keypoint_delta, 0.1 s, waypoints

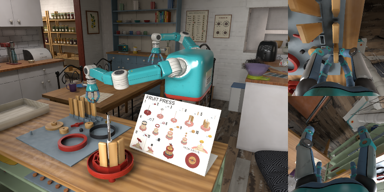R 107 314 1926, 0 100 0, -45 0 -89, 126, tips 0 -73 123, 72 0 123, 0 72 123, -72 0 123. L -348 494 1388, 0 100 1, -21 -1 98, 14, tips 0 14 122, 14 0 122, 0 -13 123, -14 0 122. Base. Camera 632, 0 31 95, 100 0 0

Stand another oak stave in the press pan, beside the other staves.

R500500500501500500501500500 L501474500501499486496499513t500486492i480500487m500522486r521500486 B499500500
